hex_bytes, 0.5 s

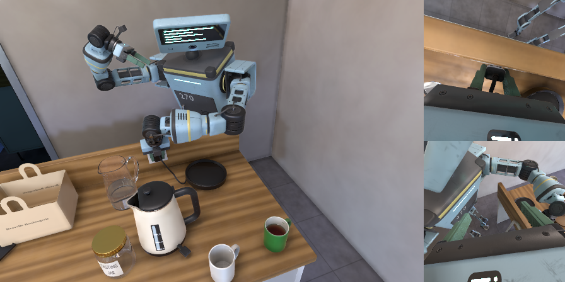R -312 297 1076, 83 56 -7, 4 -18 -98, 110. L -270 642 842, -12 93 34, 94 1 33, 35. Camera 1626, -3 56 83, 100 5 0

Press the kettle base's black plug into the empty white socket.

8008018008008008000008C380186B80E85A800FFF
